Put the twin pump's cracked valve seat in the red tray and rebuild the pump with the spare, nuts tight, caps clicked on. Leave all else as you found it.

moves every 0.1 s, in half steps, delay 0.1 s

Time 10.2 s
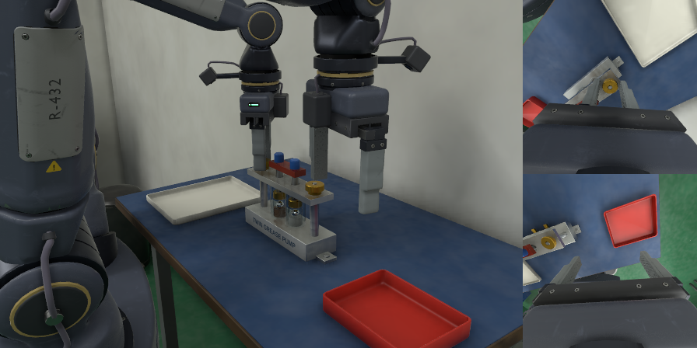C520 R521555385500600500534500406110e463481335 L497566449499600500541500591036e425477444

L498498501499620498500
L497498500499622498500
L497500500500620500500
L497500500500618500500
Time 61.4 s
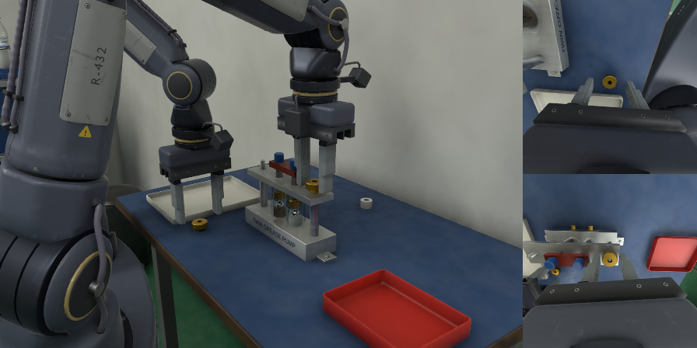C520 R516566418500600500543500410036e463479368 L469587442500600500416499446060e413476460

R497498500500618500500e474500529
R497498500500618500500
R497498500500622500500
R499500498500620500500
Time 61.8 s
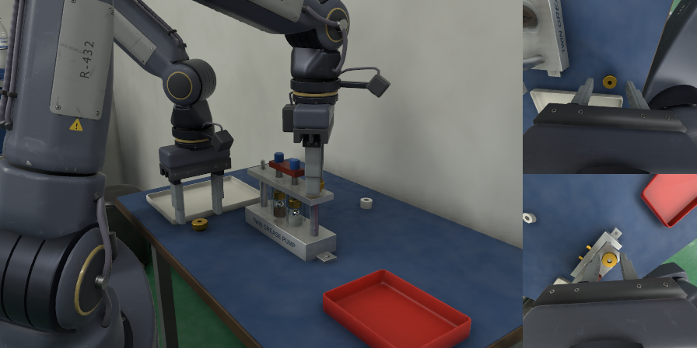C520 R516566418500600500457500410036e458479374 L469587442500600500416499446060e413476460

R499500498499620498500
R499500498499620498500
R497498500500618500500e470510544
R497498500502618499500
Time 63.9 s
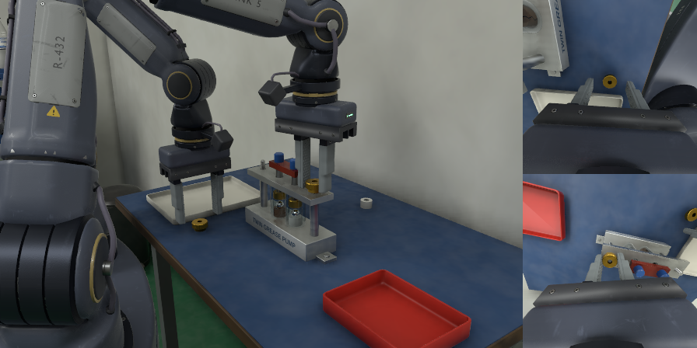C520 R516566418500600500413500550027e447483389 L469587442500600500416499446060e413476460

R499498498500384500500
R497498500500384500500
R497498500500384500500
R497498500500382500500e526492467
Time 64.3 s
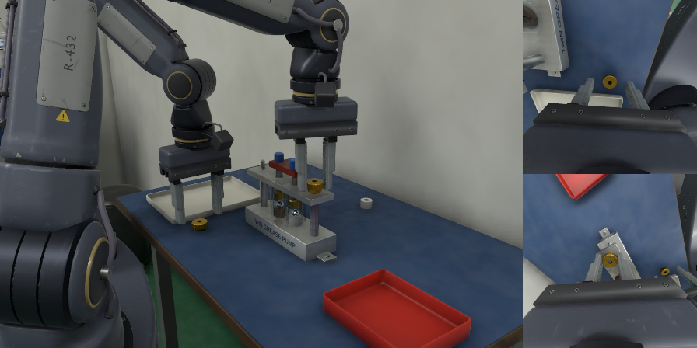C520 R516566418500600500406500467027e454480379 L469587442500600500416499446060e413476460

R497498500500384500500
R497498500500384500500
R497498500500384500500
R497498500500386500500
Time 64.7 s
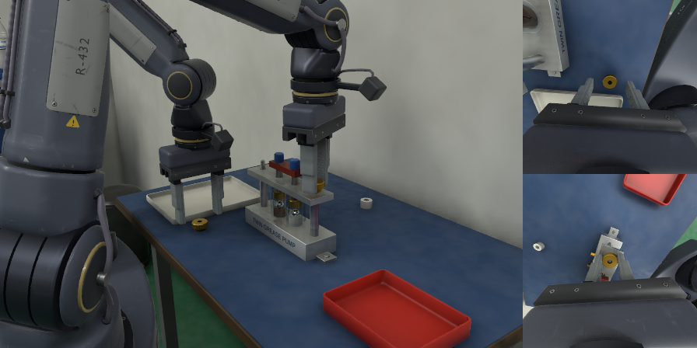C520 R516566418501600500465500406027e459479373 L469587442500600500416499446060e413476460

R496498498500386500500
R496498498500386500500
R496498498498386501500
R496498498498384501500e517504486
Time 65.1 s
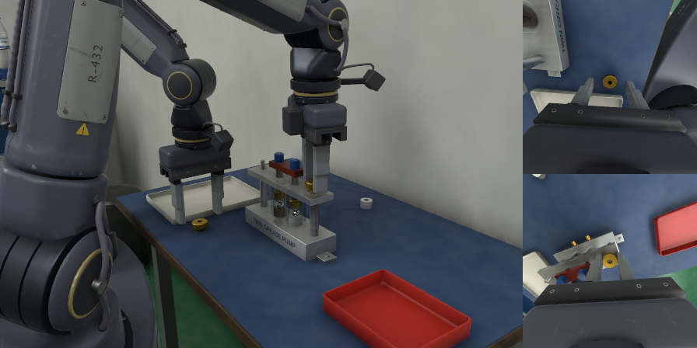C520 R516566418501600500548500412027e464479367 L469587442500600500416499446060e413476460

R496498498498386501500
R498498497498386501500
R498498497500384500500
R498498497500384500500
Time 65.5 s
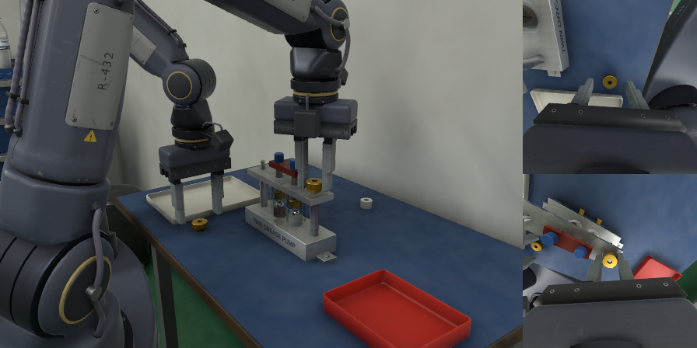C520 R516566418500600501598500479027e467480363 L469587442500600500416500446060e413476460

R498498497497384500500
R498498497499384498500
R498498497500386500500
R499498496500384500500e511504492
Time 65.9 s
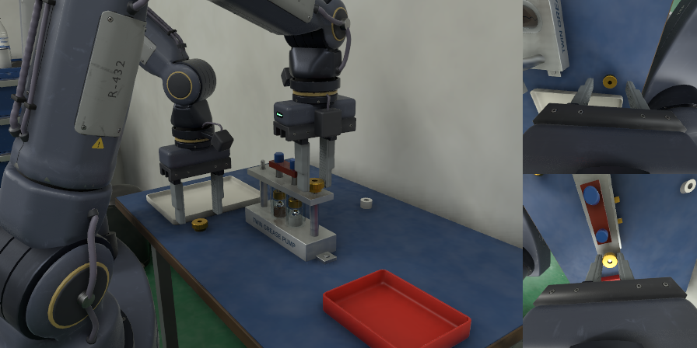C520 R516566418500600500579500562027e471481359 L469587442500600500416499446060e413476460

R500498497500388500500
R500498497500386500500
R500498497500384500500
R500496497500384500500
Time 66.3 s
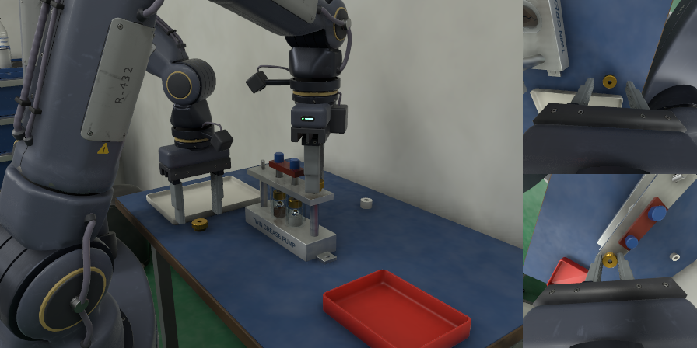C520 R516566418500600500506500600027e474482357 L469587442500600500416500446060e413476460

R500496497500384500500
R500494497500384500500
R500494500500390500500
R500494500500434500500
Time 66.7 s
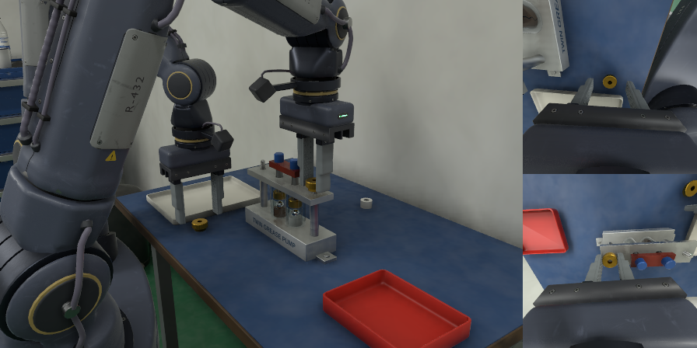C520 R516565418500600500429500570027e478484354 L469587442500600500416500446060e413476460

R499498498500478500500
hold
hold
R499486498 L499478498
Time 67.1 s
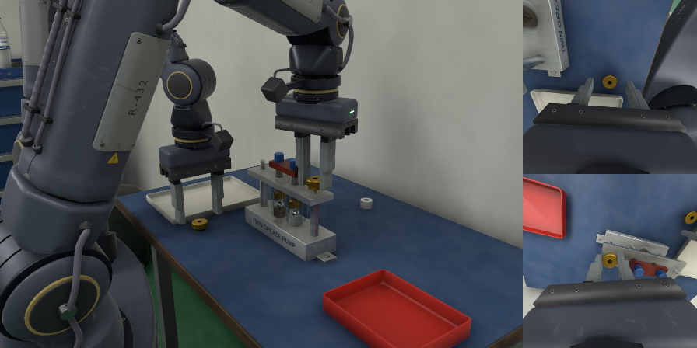C520 R516565418500600500422500563027e478484354 L469587442500600500416499446060e413476460

R499470498 L500452497
R495464493499506498500 L509424496
R489468481500514500500 L521406495
R477486450500538500500 L537404490
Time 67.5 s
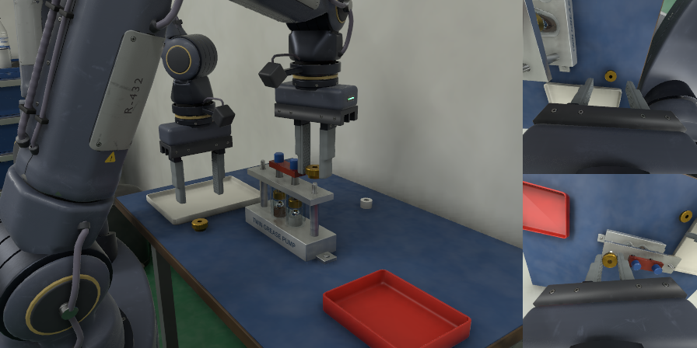C520 R516559416500600500425500566027e475483351 L471572442500600500416500446060e407477466

R465510420500564500500 L556410485
R462540412500582500500 L575428481
R466564421500594500500 L591444476e561494434
R474586440500596500500 L600470475e577500425
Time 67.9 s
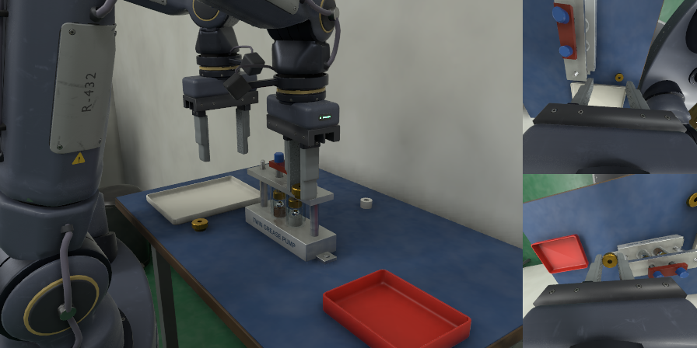C520 R509566400500600500473500596027e465480340 L487556438499600500416499446060e414476458

R481596457500592500500 L603492475
R488588477500574500500 L585522481
R492578489500558500500 L564544486
R494554495500534500500 L531554492
